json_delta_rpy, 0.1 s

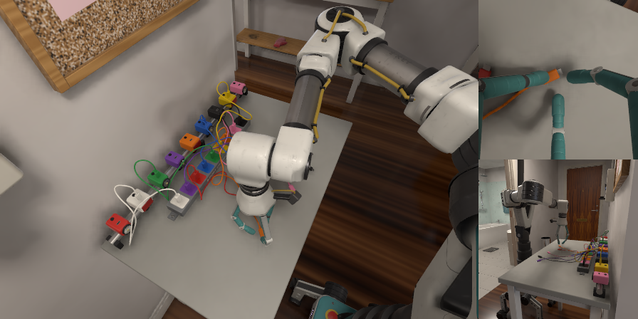R 382 -50 31, -10 3 -99, 19 98 1, 24, tips 0 -19 199, 16 9 199, -16 9 199. Base. Camera 277 201 681, 32 -53 -79, -88 -47 -4

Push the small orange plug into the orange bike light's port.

{"arm": {"position": {"x": -0.1, "y": 0.1, "z": 1.4}, "rotation": {"roll": -0.1, "pitch": 1.0, "yaw": -2.0}}}
